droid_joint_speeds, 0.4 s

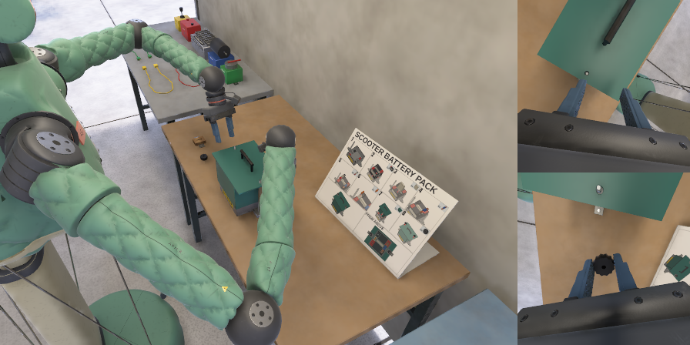R joints 50 50 -55 119 -111 103 -56, 661 -238 174, 1 0 -100, 90 43 1, 31. L joints 78 49 -88 126 -97 68 7, 603 73 215, 1 -36 -93, -93 -33 12, 54. Torso joints 809. Base. Camera 223 -990 1018, 33 68 -66, 90 -44 -1

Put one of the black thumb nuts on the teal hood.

[0.46, -0.16, -0.45, 0.10, 0.22, -0.06, 0.45, 1.00, -0.04, 0.24, -0.16, 0.09, -0.18, 0.22, 0.43, 0.51, -0.002, 0.000, 0.000, 0.000]
